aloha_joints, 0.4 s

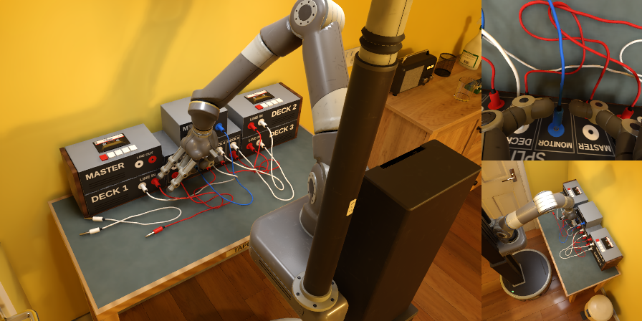R joints 29 45 44 116 -73 39 -46, 582 67 86, 18 1 -98, -8 100 0, 19, tips 0 -22 158, 30 123 159, 0 20 160, -30 123 158. Torso joints 803. Camera -363 570 996, 63 -45 -63, -55 -83 4
[0.511, 0.783, 0.774, 2.031, -1.273, 0.672, -0.806, 0.12, 0.000, -0.022, 0.158, 0.030, 0.123, 0.159, 0.000, 0.020, 0.160, -0.030, 0.123, 0.158, 0.803]

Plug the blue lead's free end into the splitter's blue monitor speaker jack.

[0.511, 0.785, 0.774, 2.028, -1.272, 0.674, -0.810, 0.03, 0.000, -0.016, 0.158, 0.030, 0.125, 0.157, 0.000, 0.011, 0.160, -0.030, 0.125, 0.157, 0.803]
